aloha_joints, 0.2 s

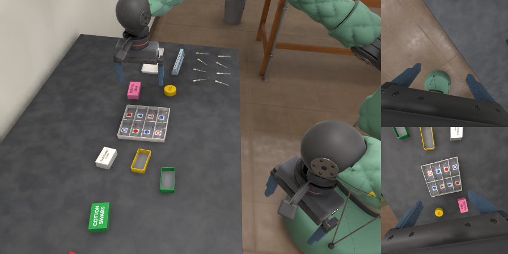R joints -51 129 47 81 115 -84 -33, 858 -508 178, 0 0 -100, 80 -59 0, 110. L joints 103 30 -89 95 102 -97 66, 789 44 186, 0 0 -100, 0 -100 0, 110. Torso joints 520. Camera 1123 149 721, -39 -56 -73, -84 53 4
[1.806, 0.529, -1.546, 1.665, 1.780, -1.690, 1.151, 1.00, -0.883, 2.255, 0.826, 1.418, 2.004, -1.465, -0.585, 1.00, 0.520]

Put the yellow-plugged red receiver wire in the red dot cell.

[1.806, 0.530, -1.546, 1.665, 1.780, -1.690, 1.151, 1.00, -0.883, 2.255, 0.826, 1.420, 2.004, -1.464, -0.583, 1.00, 0.520]
